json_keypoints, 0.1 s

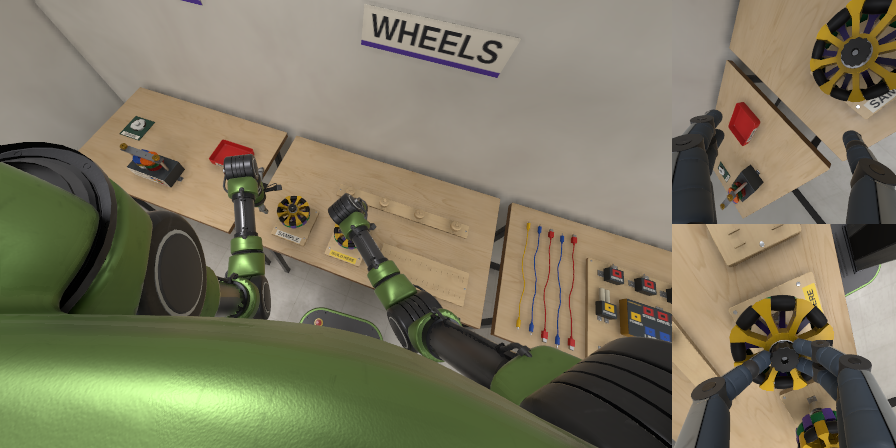R 473 66 134, -7 3 -100, -92 39 8, 23, tips 0 -22 145, 12 18 146, -12 19 146. L 489 405 217, 51 23 -83, -75 -34 -56, 126, tips 0 75 145, 12 -74 147, -12 -74 147. Base. Camera 91 18 1034, 39 11 -92, 27 -96 0
{"right": {"points": [481.6, 61.8, 254.0, 493.0, 57.6, 132.7, 453.4, 74.2, 136.0], "thumb": [0.0, -21.5, 145.1], "index": [11.5, 17.9, 145.8], "middle": [-11.5, 19.3, 146.2]}, "left": {"points": [428.1, 377.4, 316.2, 434.3, 380.2, 175.9, 544.6, 430.0, 257.8], "thumb": [0.0, 75.2, 145.4], "index": [11.5, -74.1, 146.5], "middle": [-11.5, -74.1, 146.5]}, "base": [0.0, 0.0, 0.000]}

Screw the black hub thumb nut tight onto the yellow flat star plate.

{"right": {"points": [477.6, 58.7, 254.1, 480.2, 53.8, 133.4, 465.8, 77.7, 135.4], "thumb": [0.0, -12.0, 142.1], "index": [11.5, 12.3, 143.8], "middle": [-11.5, 12.3, 144.2]}, "left": {"points": [427.7, 377.4, 316.2, 434.0, 380.2, 175.9, 544.2, 430.0, 257.9]}}
